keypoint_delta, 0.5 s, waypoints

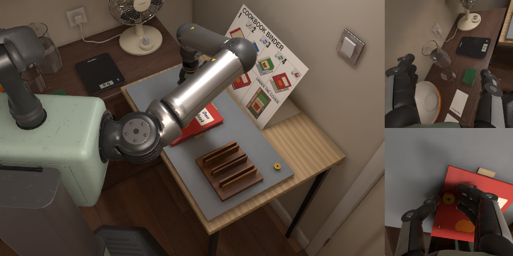R -7 1127 989, 0 100 0, 76 0 -64, 33, tips 0 -26 145, 23 24 147, 0 24 147, -23 24 147. L -629 908 1009, 24 58 77, 72 43 -55, 126, tips 0 76 145, 23 -74 147, 0 -74 147, -23 -74 147. Base. Camera 1195, 0 81 59, 100 0 0

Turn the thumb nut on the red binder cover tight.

R500499499495501450503501555t500500500i500500500m500500500r500500500 L500500500500500500500501500 B500500500
